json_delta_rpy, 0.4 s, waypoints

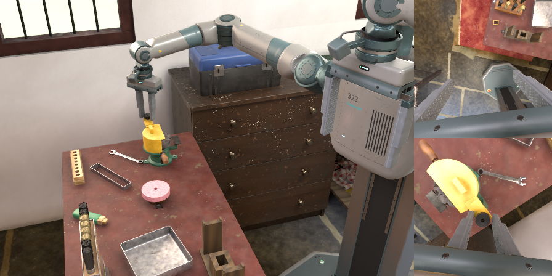R 402 -763 154, 0 0 -100, 43 -90 0, 39. L 501 202 546, 0 0 -100, 0 -100 0, 128. Base. Camera 1123 571 972, -51 -68 -52, -79 61 -1

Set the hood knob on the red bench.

{"right": {"position": {"x": -0.1, "y": 0.0, "z": -0.7}, "rotation": {"roll": 0.0, "pitch": 0.1, "yaw": -20.6}, "grip": 0.00}, "left": {"position": {"x": -0.1, "y": -0.1, "z": 0.1}, "rotation": {"roll": 0.0, "pitch": -0.1, "yaw": 0.0}}}
